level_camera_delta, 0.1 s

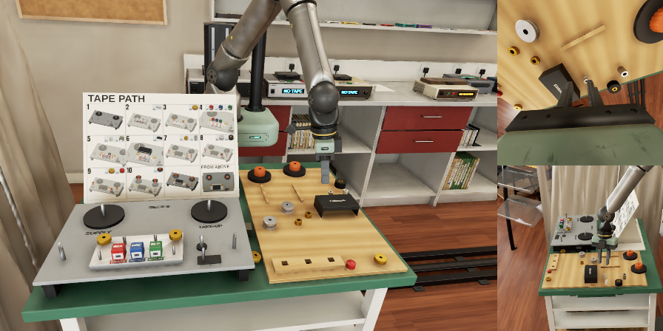R 239 427 795, 17 98 -6, 19 2 98, 27. Base. Camera 509, 2 45 89, 100 -5 0

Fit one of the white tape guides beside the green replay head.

R519518509502496500500 B500500500
